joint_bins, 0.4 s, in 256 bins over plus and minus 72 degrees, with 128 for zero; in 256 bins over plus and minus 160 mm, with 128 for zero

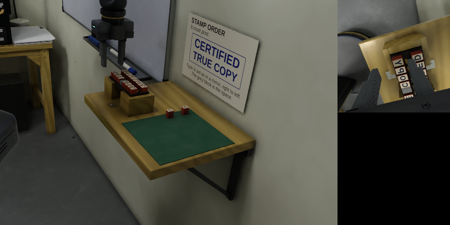R joints 31 41 84 0 56 -68, 466 -245 940, -1 0 -100, 61 -80 0, 43. Torso joints 528. Base. Camera -500 -464 1304, 88 3 -47, 9 -99 9

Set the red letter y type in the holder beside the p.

128 110 141 128 133 128 163 128 128 128 128
